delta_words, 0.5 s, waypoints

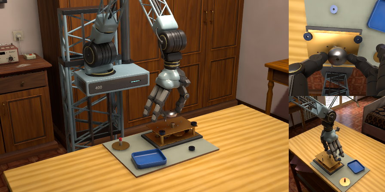R 100 561 1329, 0 100 0, -86 0 -51, 45, tips 0 -34 176, 30 99 175, 0 35 178, -30 99 175. Camera 699, 0 35 94, 100 1 0

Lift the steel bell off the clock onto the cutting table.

R right 58 down 12 near 177 tipaway 0 close 14t500508498i500500500m500488498r500500500
